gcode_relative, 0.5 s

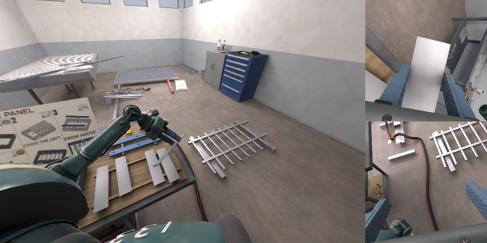R 348 -391 288, 53 48 -70, 64 -77 -5, 110. L 455 182 145, 15 -78 -61, -13 -63 77, 47. Base. Camera 112 28 539, 75 26 -61, 32 -95 0

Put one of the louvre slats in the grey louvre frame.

T2 G91 G1 X0.0 Y0.0 Z0.0 A0.0 B0.0 C0.0 S37.1
M100 (base) 4.3 -1.8 18.1
